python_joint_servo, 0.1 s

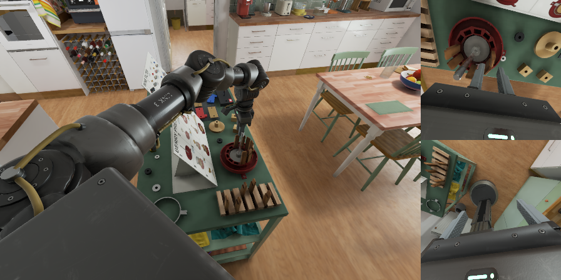R joints 136 38 -84 139 -81 49 -162, 322 -215 494, 0 0 -100, 0 -100 0, 110. L joints 90 16 -122 41 -68 23 75, 673 321 159, 0 0 -100, 69 72 0, 28. Torso joints 919. Base. Head 38 46. Camera 113 51 735, 54 43 -73, 62 -78 0
right.servo_j([2.365, 0.657, -1.467, 2.433, -1.417, 0.850, -2.829])
right.gripper.move(0.110)
left.servo_j([1.572, 0.288, -2.130, 0.718, -1.185, 0.410, 1.314])
left.gripper.move(0.028)
torso.move(0.919)
base.move(0.000, 0.000, 0.000)
head.move(0.670, 0.811)

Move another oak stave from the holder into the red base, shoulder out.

right.servo_j([2.365, 0.659, -1.468, 2.432, -1.419, 0.850, -2.833])
left.servo_j([1.611, 0.255, -2.138, 0.800, -1.181, 0.406, 1.205])
